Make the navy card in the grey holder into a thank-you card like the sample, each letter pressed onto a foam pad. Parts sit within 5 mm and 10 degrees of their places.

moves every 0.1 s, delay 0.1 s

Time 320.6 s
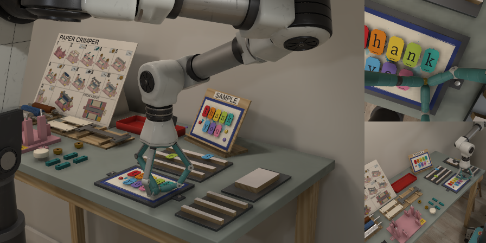C517 R483629518497600504564505424005t500491666i509506667m494504667e544517463

hold
hold
R499499500t500507497i491494495m509495495
R499497499t500501500i499500500m501500500
Rt500499500i501500500m499500500
Rt500498500i501501500m498501500
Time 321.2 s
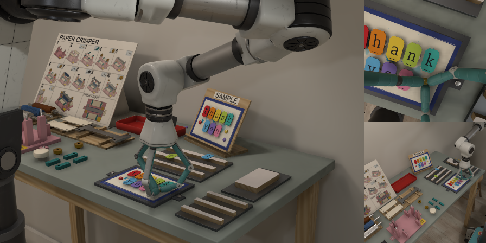C517 R483628518497600504564505424006t500491667i509506668m494504667e544517463

R499498500t500497500i502501500
Rm496503500
Rt500498500
hold
R498497500t500499501
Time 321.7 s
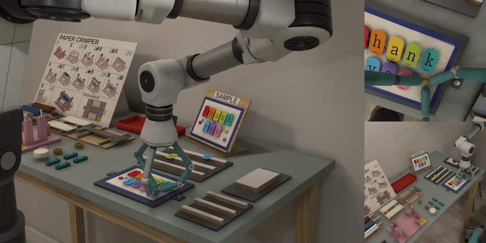C517 R483628518497600504564505424013t500487667i511507668m489507667e545517463

R498493500m499500501
R499482500t500499501i501500500m498501501
R501468502500499500500t500499500
R506452506500494499500
R512439512501487499500e506465487
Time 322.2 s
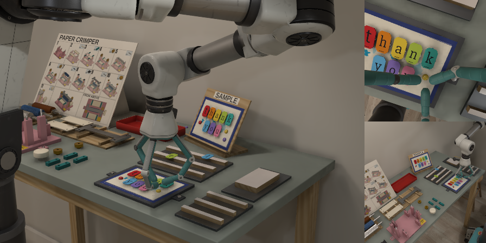C517 R483622519497600504565505424016t500486668i512507668m487508668e545515462

R522441519501474498500
R532455528501459497500
R540474535501447496500
R545488539501441495500
R546495540501438495500
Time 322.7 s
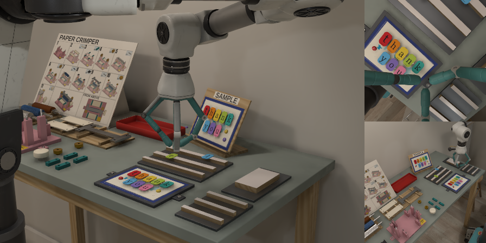C517 R495604529499600504593503463016t500486668i512507668m487508668e547503459

R546498539501437494500e498495509
R546499539501437493500
R546499540501438492500
R543501538500443492500
R538503533500452493500
